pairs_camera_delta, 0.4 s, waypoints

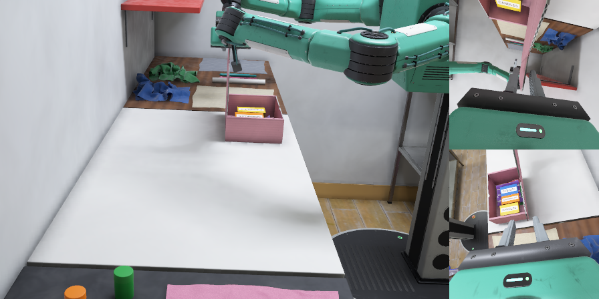R 20 -377 1801, -4 92 -38, -100 -5 -1, 36. L 16 -300 1491, -2 5 100, -100 -4 -2, 22. Base. Camera 570, 4 -93 -38

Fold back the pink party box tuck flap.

R: position x=+0 y=+0 z=+0 | L: position x=+0 y=+0 z=-1 rotation rx=+0.1 ry=+0.0 rz=+0.0 grip=-16 | base forward=+0 left=+0 turn_left=+0.0
